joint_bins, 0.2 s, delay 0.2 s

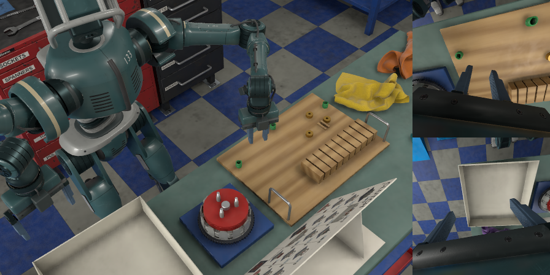R joints -7 118 26 104 -58 99 -155, 360 -389 1187, 0 0 -100, 0 100 0, 110. L joints 78 51 -74 103 84 -97 18, 462 240 983, 1 -1 -100, 54 84 0, 35. Torso joints 414. Base. Camera 1023 -509 2032, -49 46 -74, 73 68 -6

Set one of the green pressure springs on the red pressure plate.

128 128 128 128 128 128 128 255 120 153 130 131 128 136 91 82 128 128 128 128
